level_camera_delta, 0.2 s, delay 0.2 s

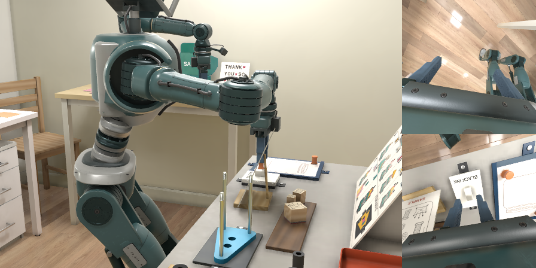R 169 394 1252, 0 100 0, 34 0 94, 32. L 7 288 1815, 0 100 0, 8 0 -100, 110. Base. Camera 473, 0 25 97, 100 0 0

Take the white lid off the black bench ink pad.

R499537500 L500500500 B500500500
